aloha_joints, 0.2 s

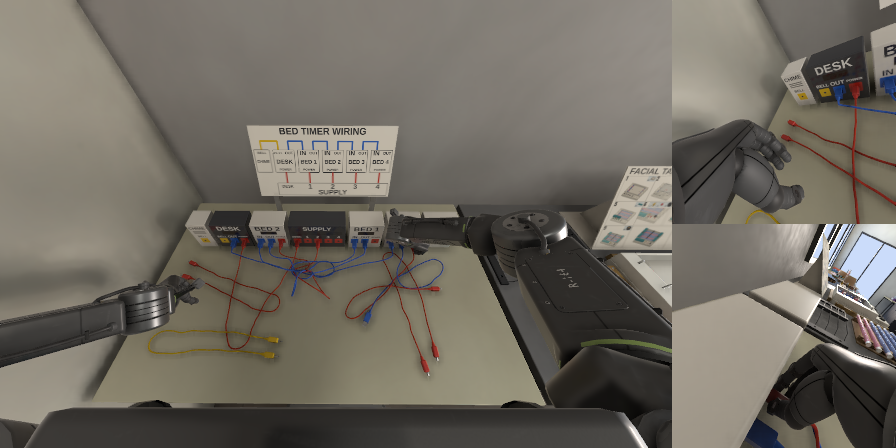R joints 72 26 -118 68 49 -73 159, 581 -271 47, 29 1 -96, 4 -100 0, 7, tips 14 28 104, 18 48 106, 1 47 105, -11 41 102, -23 41 91. L joints 82 87 -128 131 13 -64 124, 359 380 133, 10 -10 -99, -71 -71 0, 28, tips 13 -19 104, 17 -60 105, 3 -59 105, -11 -60 102, -23 -62 91. Torso joints 839. Base. Head 0 50. Camera 127 1 704, 64 0 -77, 0 -100 0
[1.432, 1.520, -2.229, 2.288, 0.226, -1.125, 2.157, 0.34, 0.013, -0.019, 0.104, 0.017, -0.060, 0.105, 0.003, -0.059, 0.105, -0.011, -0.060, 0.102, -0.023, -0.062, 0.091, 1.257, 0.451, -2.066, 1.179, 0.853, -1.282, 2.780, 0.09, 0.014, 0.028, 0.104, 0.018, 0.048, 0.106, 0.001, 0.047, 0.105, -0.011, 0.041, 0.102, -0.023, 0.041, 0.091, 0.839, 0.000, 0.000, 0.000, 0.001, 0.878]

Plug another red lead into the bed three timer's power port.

[1.433, 1.516, -2.228, 2.285, 0.232, -1.125, 2.155, 0.34, 0.013, -0.019, 0.104, 0.017, -0.060, 0.105, 0.003, -0.059, 0.105, -0.011, -0.060, 0.102, -0.023, -0.062, 0.091, 1.256, 0.431, -2.069, 1.136, 0.867, -1.265, 2.762, 0.00, 0.018, 0.067, 0.081, 0.015, 0.022, 0.093, 0.004, 0.034, 0.099, -0.009, 0.037, 0.099, -0.023, 0.042, 0.091, 0.839, 0.000, 0.000, 0.000, 0.000, 0.878]
